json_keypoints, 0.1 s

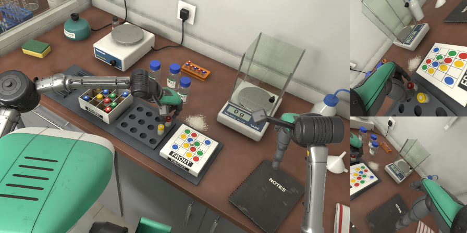R 434 -432 1138, 0 -1 -100, 100 0 0, 96, tips 15 -12 123, 21 106 124, 4 106 125, -13 107 122, -28 104 102. L 569 -112 959, 1 1 -100, -77 64 0, 13, tips 15 -27 124, 15 -67 125, 7 -43 74, -10 -40 66, -22 -40 59. Base. Camera -67 -270 1724, 64 14 -76, 30 -95 8
{"right": {"points": [433.7, -431.5, 1258.0, 376.0, -432.5, 1137.8, 492.0, -432.5, 1138.2], "thumb": [15.0, -12.0, 123.1], "index": [21.1, 105.6, 124.2], "middle": [3.9, 106.3, 125.3], "ring": [-12.5, 106.7, 121.6], "little": [-28.1, 104.4, 102.2]}, "left": {"points": [568.9, -113.0, 1078.9, 556.9, -101.9, 958.9, 582.1, -122.7, 958.9], "thumb": [14.8, -27.3, 124.4], "index": [15.3, -66.7, 125.1], "middle": [6.7, -43.2, 74.1], "ring": [-9.7, -40.0, 65.6], "little": [-21.6, -39.6, 59.3]}, "base": [0.0, 0.0, 0.000]}

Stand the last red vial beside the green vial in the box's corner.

{"right": {"points": [433.7, -431.6, 1258.3, 376.0, -432.5, 1138.1, 492.0, -432.6, 1138.5]}, "left": {"points": [569.2, -112.6, 1078.8, 557.9, -102.1, 958.8, 581.7, -121.7, 958.9], "thumb": [14.7, -29.9, 124.4], "index": [15.3, -64.5, 125.0], "middle": [6.6, -43.3, 74.3], "ring": [-9.7, -39.8, 65.4], "little": [-21.4, -39.6, 59.4]}, "base": [0.0, 0.1, 0.000]}
